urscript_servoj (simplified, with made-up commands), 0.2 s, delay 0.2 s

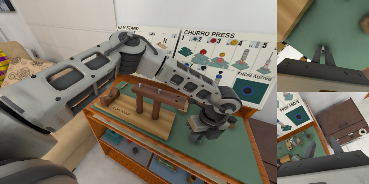R joints 78 65 -44 122 -107 109 60, 434 -317 260, 51 -14 -85, -26 -97 0, 50. L joints 100 -4 -114 82 -75 68 112, 402 -80 26, 0 0 -100, 52 -86 0, 15. Torso joints 340. Base. Camera 117 38 425, 70 34 -62, 44 -90 0
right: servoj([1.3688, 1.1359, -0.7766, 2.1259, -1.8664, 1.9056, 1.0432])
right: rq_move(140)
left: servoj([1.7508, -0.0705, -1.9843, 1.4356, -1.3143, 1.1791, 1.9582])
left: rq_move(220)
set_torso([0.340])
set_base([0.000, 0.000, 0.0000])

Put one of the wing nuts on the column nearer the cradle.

left: servoj([1.8521, -0.0399, -1.9015, 1.4334, -1.2275, 1.2902, 1.9442])
left: rq_move(254)
set_base([0.000, 0.000, -0.0002])
